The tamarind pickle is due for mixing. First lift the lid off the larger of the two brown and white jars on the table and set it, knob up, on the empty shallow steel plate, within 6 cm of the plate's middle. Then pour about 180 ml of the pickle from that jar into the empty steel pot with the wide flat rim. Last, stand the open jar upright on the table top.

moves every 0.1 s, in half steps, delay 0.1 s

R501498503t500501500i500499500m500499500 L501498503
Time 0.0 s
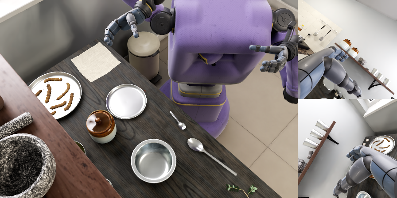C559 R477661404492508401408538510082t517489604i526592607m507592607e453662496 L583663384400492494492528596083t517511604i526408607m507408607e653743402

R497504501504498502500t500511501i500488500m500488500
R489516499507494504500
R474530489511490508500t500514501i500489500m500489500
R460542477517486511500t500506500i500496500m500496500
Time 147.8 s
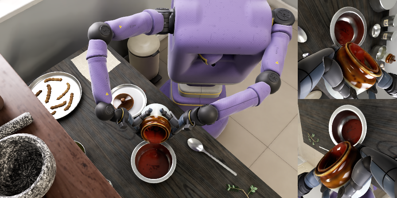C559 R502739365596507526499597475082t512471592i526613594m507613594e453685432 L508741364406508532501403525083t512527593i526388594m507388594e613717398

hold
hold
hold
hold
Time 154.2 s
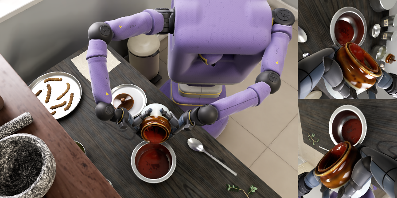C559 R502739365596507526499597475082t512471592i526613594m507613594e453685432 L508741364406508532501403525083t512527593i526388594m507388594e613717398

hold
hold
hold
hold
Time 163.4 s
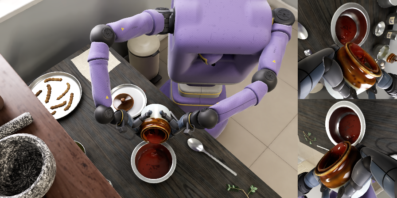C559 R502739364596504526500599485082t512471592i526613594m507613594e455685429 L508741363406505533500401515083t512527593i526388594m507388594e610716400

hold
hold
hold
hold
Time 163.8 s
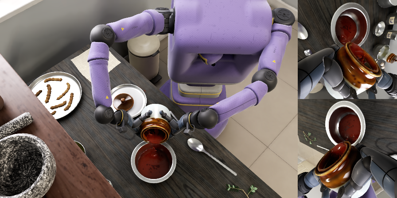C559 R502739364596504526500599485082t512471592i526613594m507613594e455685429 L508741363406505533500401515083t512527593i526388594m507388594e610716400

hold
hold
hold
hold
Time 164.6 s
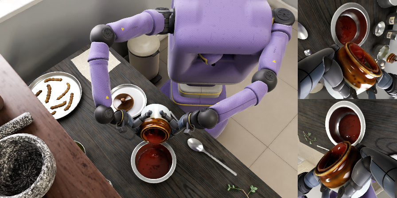C559 R502739364596504526500599485082t512471592i526613594m507613594e455685429 L508741363406505533500401515083t512527593i526388594m507388594e610716400

hold
hold
hold
hold
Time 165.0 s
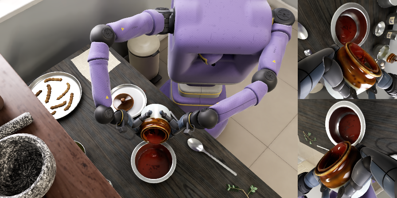C559 R502739364596504526500599485082t512471592i526613594m507613594e455685429 L508741363406505533500401515083t512527593i526388594m507388594e610716400

hold
hold
hold
hold
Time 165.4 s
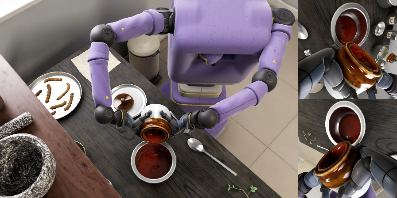C559 R502739364596504526500599485082t512471592i526613594m507613594e455685429 L508741363406505533500401515083t512527593i526388594m507388594e610716400

hold
hold
hold
hold
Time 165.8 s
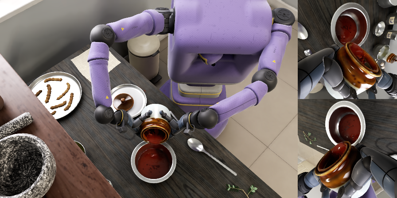C559 R502739364596504526500599485082t512471592i526613594m507613594e455685429 L508741363406505533500401515083t512527593i526388594m507388594e610716400

hold
hold
hold
hold
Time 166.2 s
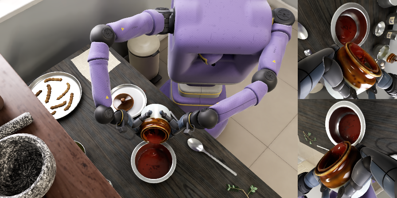C559 R502739364596504526500599485082t512471592i526613594m507613594e455685429 L508741363406505533500401515083t512527593i526388594m507388594e610716400

hold
hold
hold
hold
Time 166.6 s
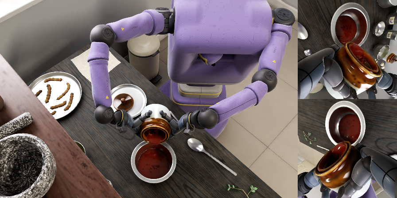C559 R502739364596504526500599485082t512471592i526613594m507613594e455685429 L508741363406505533500401515083t512527593i526388594m507388594e610716400

hold
hold
hold
hold
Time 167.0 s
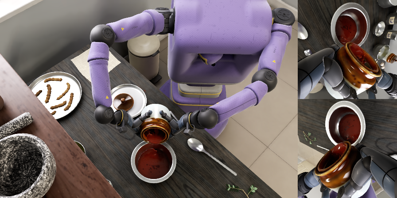C559 R502739364596504526500599485082t512471592i526613594m507613594e455685429 L508741363406505533500401515083t512527593i526388594m507388594e610716400

hold
hold
hold
hold
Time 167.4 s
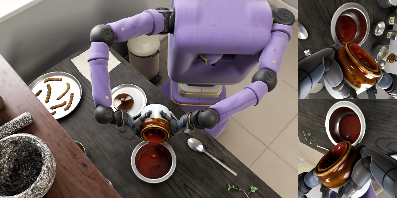C559 R502739364596504526500599485082t512471592i526613594m507613594e455685429 L508741363406505533500401515083t512527593i526388594m507388594e610716400

hold
hold
hold
R522488505497498501500 L488490514497500501500
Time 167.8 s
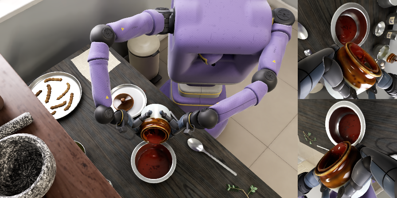C559 R502739364596504526500599485082t512471592i526613594m507613594e455685429 L508741363406505533500401515083t512527593i526388594m507388594e610716400

R522488505495498502500 L488490514494500499500
R523488508490498502500 L487490516489502499500
R522488509487498500500 L489488517487502500500
R522490509486498501500 L488490519484502501500
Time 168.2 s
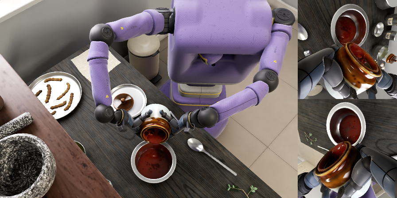C559 R502739365596506526499598480082t512471592i526613594m507613594e454685430 L508741363406506533500402519083t512528593i526388594m507388594e611715399

R522492509483498502500 L487492516481502501500
R520492509480498503500 L486494518479502500500
R521494507478498502500 L486494518479500500500
R521494507478498502500 L487494516479500500500
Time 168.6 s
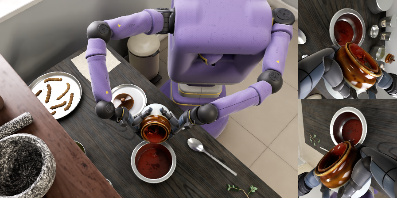C559 R502739366596510525499595468082t512471592i526613594m507613594e451685434 L508742365406510532501405532083t512527593i526388594m507388594e615715398

R521494507478498502500 L487494516478502499500
R521494507478498502500 L487494516477502501500
R521494507478498502500 L487494516479502500500
R520492506480498503500 L486492513479502500500
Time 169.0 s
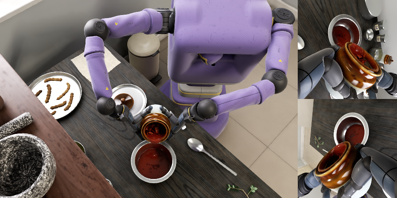C559 R502741366596514523499589454082t512471592i526613594m507613594e448686438 L508743365406514530501411546083t512527593i526388594m507388594e618713397

R520492506480498503500 L486490513479502500500
R520492504481498501500 L486492513482500500500
R520492504483498502500 L487492511484500501500e489500503
R520492504485498503500 L486492513484502501500e489508503
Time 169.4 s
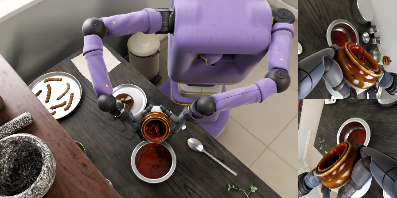C559 R502741367596517521498581442082t512471592i526613594m507613594e445689442 L508744366406518527501419558083t512527593i526388594m507388594e619710396

R520492504486500501500 L486490513486502501500e485508503
R519490503486500501500 L485488510486502501500e484506505
R519492503487498502500 L485490512487502500500e484506505
R519492503490498502500 L486490513489500499500e485508503
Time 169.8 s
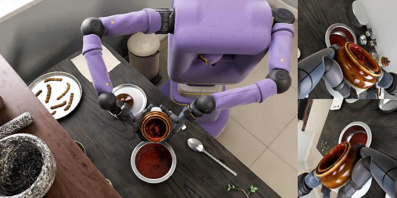C559 R502742367596520519498575433082t512471592i526613594m507613594e443690444 L508745366406521526502426567083t512527593i526388594m507388594e620712396

R521492502492498503500 L487490511493500501500e485510503
R520492504494500503500 L485488510495502502500e484512505
R520490504495500502500 L486488513496502500500e484512505
hold
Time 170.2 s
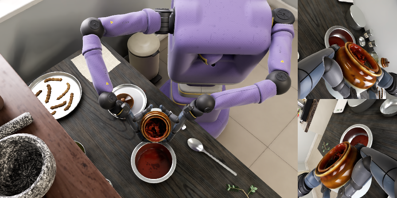C559 R502742366596522518497571429082t512471592i526613594m507613594e442691445 L508745365405522524502429571083t512527593i526388594m507388594e621714396

hold
hold
hold
hold
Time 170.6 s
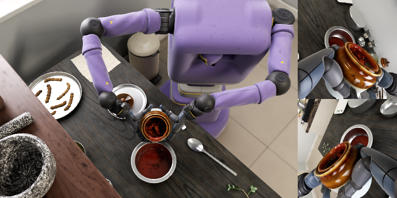C559 R502742366596521518498570429082t512471592i526613594m507613594e442692445 L508745365406522524502430571083t512527593i526388594m507388594e621715396

hold
hold
hold
hold
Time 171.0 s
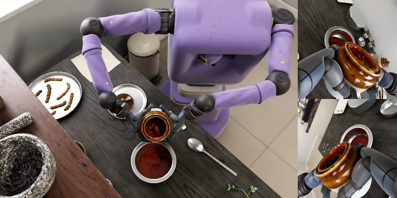C559 R502742366596521518498570429082t512471592i526613594m507613594e442692445 L508745365406522524502430571083t512527593i526388594m507388594e621715396

hold
hold
hold
hold
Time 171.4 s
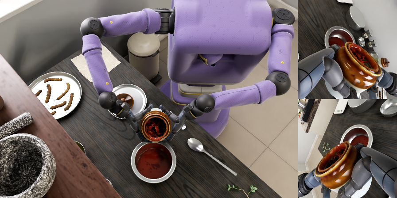C559 R502742366596521518498570429082t512471592i526613594m507613594e442692445 L508745365406522524502430571083t512527593i526388594m507388594e621715396

hold
hold
hold
hold
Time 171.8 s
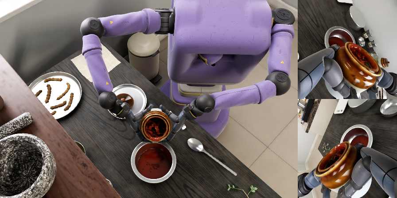C559 R502742366596521518498570429082t512471592i526613594m507613594e442692445 L508745365406522524502430571083t512527593i526388594m507388594e621715396

hold
hold
hold
hold
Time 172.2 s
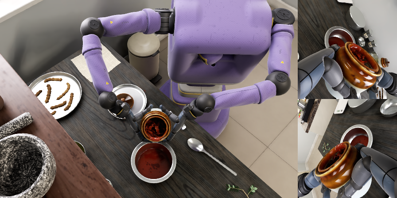C559 R502742366596521518498570429082t512471592i526613594m507613594e442692445 L508745365406522524502430571083t512527593i526388594m507388594e621715396

hold
hold
hold
hold
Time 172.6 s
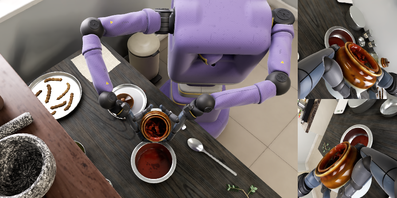C559 R502742366596521518498570429082t512471592i526613594m507613594e442692445 L508745365406522524502430571083t512527593i526388594m507388594e621715396

hold
hold
hold
hold
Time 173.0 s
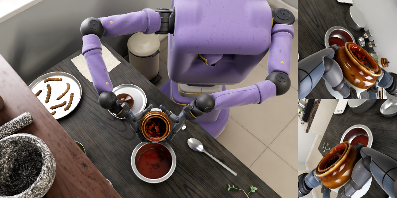C559 R502742366596521518498570429082t512471592i526613594m507613594e442692445 L508745365406522524502430571083t512527593i526388594m507388594e621715396

hold
hold
hold
hold
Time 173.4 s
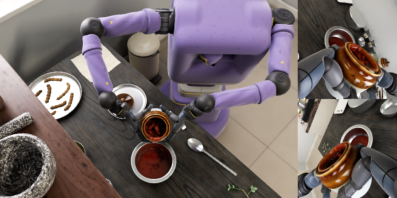C559 R502742366596521518498570429082t512471592i526613594m507613594e442692445 L508745365406522524502430571083t512527593i526388594m507388594e621715396

hold
hold
hold
hold
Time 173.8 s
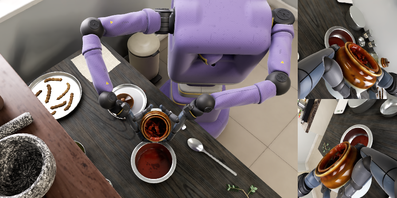C559 R502742366596521518498570429082t512471592i526613594m507613594e442692445 L508745365406522524502430571083t512527593i526388594m507388594e621715396

hold
hold
hold
hold
